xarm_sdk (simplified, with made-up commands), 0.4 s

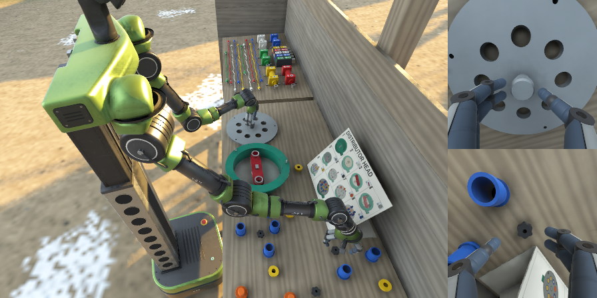R 667 -468 879, 0 0 -100, -72 69 0, 72, tips 0 -45 145, 12 44 146, -12 44 147. L 598 381 884, 0 0 -100, 70 72 0, 51, tips 0 34 145, 12 -34 147, -12 -33 147. Base. Camera 182 -748 1888, 13 68 -72, 96 -26 -7
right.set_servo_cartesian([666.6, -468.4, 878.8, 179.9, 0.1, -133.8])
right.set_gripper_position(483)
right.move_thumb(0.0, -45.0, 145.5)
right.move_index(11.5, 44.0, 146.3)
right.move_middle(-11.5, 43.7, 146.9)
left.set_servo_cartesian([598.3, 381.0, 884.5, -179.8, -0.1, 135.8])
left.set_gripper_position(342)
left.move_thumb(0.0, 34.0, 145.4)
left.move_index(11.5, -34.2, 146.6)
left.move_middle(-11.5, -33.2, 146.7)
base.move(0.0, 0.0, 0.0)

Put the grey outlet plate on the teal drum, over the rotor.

right.set_servo_cartesian([666.7, -468.3, 878.9, 179.9, 0.1, -133.8])
right.set_gripper_position(482)
right.move_thumb(0.0, -44.7, 145.5)
right.move_index(11.5, 43.4, 146.9)
right.move_middle(-11.5, 44.4, 147.0)
left.set_servo_cartesian([598.9, 382.6, 859.9, -180.0, 0.1, 135.8])
left.set_gripper_position(151)
left.move_thumb(0.0, 22.6, 145.5)
left.move_index(11.5, -16.0, 146.7)
left.move_middle(-11.5, -18.6, 146.7)
base.move(0.2, -0.1, 0.0)
